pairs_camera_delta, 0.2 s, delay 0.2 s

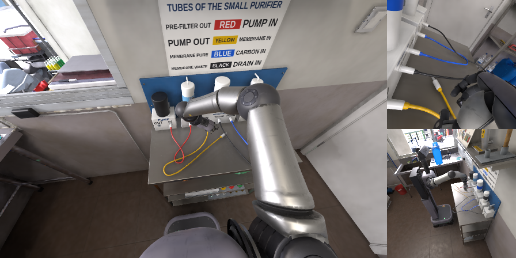R 79 -4 671, 13 33 93, 93 28 -23, 15, tips 14 20 90, 14 58 91, 5 37 62, -8 33 56. Base. Head -8 52. Camera 608, 0 -61 -79

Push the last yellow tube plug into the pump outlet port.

position x=+40 y=+18 z=+3 rotation rx=+4.0 ry=+14.5 rz=+13.5 grip=+1 thumb thumb_x=+1 thumb_y=+0 thumb_z=+0 index index_x=+0 index_y=+1 index_z=+0 middle middle_x=+0 middle_y=+0 middle_z=+0 ring ring_x=+0 ring_y=+0 ring_z=+0 | base forward=+0 left=+0 turn_left=+0.0 | head pan=+0.1 tilt=+0.0
